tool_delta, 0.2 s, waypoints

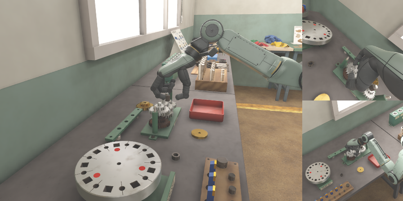R 64 274 695, -4 99 -9, -100 -3 3, 18, tips 22 30 129, 23 82 130, 8 52 89, -14 48 80. Base. Camera 395, 0 37 93, 100 1 0

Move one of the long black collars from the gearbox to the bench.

R451504484500499500500t500500500i500500500m500500500r500500499 B500500500
